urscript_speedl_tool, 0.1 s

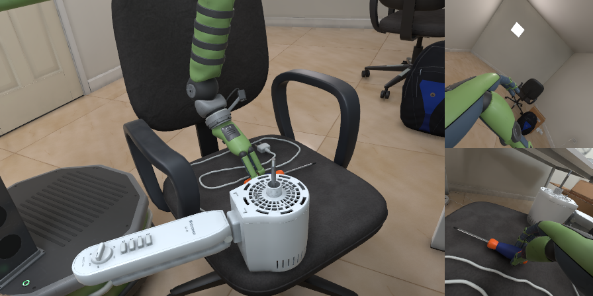R 19 533 739, 20 98 5, 37 -3 -93, 26, tips 19 44 147, 25 83 145, 6 86 146. L -294 -27 1282, 96 27 -11, -15 12 -98, 118, tips 15 27 141, 23 -110 144, 6 -110 144. Camera 987, -5 52 86, 100 10 0

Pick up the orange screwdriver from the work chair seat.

speedl(in_tool([0.000, 0.000, 0.000, 0.00, 0.00, 0.00]), a=5) # right
rq_move(233) # right
set_thumb([0.000, 0.000, 0.000]) # right
set_index([0.000, 0.000, 0.000]) # right
set_middle([0.000, 0.000, 0.000]) # right
speedl(in_tool([0.000, 0.000, 0.000, 0.00, 0.00, 0.00]), a=5) # left
rq_move(0) # left
set_thumb([0.000, 0.000, 0.000]) # left
set_index([0.000, 0.000, 0.000]) # left
set_middle([0.000, 0.000, 0.000]) # left
